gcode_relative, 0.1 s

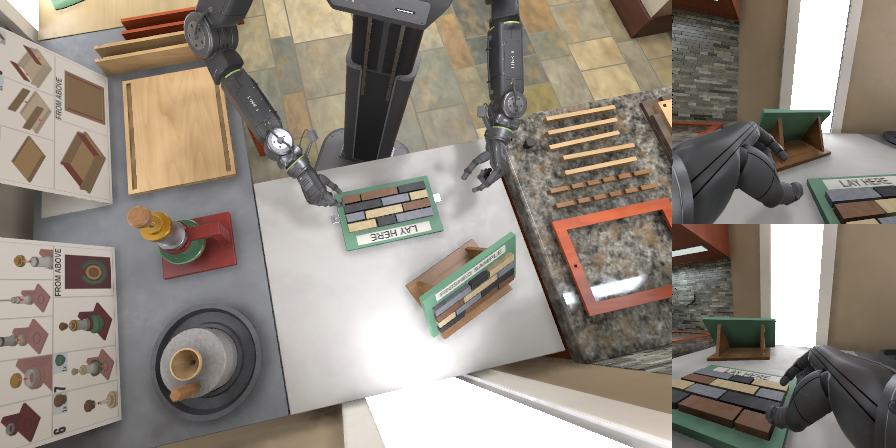R 401 9 67, -9 74 -66, 86 40 33, 18, tips 12 18 104, 12 60 105, 5 37 57, -8 34 50, -18 34 46. L 281 316 101, 66 -47 -59, -72 -62 -31, 19, tips 12 -17 105, 12 -62 105, 5 -37 62, -8 -34 55, -18 -32 50. Base. Camera 718 96 938, -27 -8 -96, -29 96 0

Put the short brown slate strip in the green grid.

T1 G91 G1 X16.9 Y-11.2 Z6.2 A1.1 B0.9 C-1.7 S17.6
T1 M100 (middle) 0.0 0.2 1.3
T1 M100 (little) 0.0 0.4 1.3
T2 G91 G1 X0.3 Y-0.3 Z0.0 A0.0 B0.0 C0.0 S18.7
